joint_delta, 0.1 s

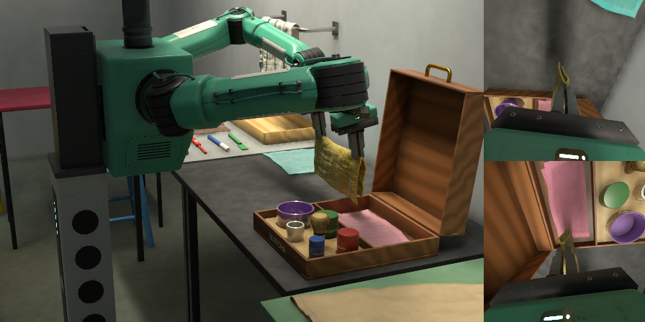R joints 110 51 -109 115 -88 75 -27, 560 -230 200, 17 4 -98, -99 1 -17, 6. L joints 105 17 -103 101 -87 76 -6, 559 -20 201, 17 -3 -99, 99 0 17, 4. Torso joints 596. Base. Camera -321 -1751 732, 33 89 -30, 94 -35 -1

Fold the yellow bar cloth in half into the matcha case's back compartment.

R504545494500490499458502 L497454502467489496517498 B500500500
